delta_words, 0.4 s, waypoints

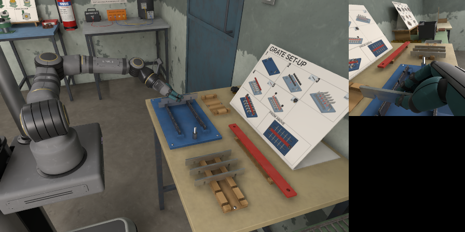R 17 467 813, 75 64 19, 26 -2 -96, 0, tips 13 33 105, 21 46 106, 6 46 105. Base. Camera 1408, 0 57 82, 100 1 0

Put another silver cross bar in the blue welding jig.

R left 3 down 29 away 10 tipaway 0 close 1t503514495i498493498m499495498
